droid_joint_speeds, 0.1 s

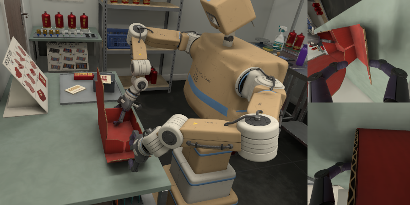R joints 100 13 -120 107 -61 -30 92, 454 -144 4, 50 1 -87, -1 100 1, 23, tips 0 -20 130, 0 19 131. L joints 95 52 -107 98 -36 22 48, 449 186 83, 15 -68 -72, 15 73 -67, 46, tips 0 30 131, 0 -32 130. Torso joints 457. Base. Camera 640 884 685, -31 -83 -47, -95 30 10

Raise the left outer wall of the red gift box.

[0.00, 0.00, 0.00, 0.00, 0.00, 0.00, 0.00, 0.73, 0.000, 0.000, 0.000, 0.000, 0.000, 0.000, -0.07, 0.08, 0.12, -0.04, 0.14, 0.28, -0.02, 0.63, 0.000, 0.010, 0.008, 0.000, 0.000, 0.000, 0.000, 0.000, 0.000, 0.00]
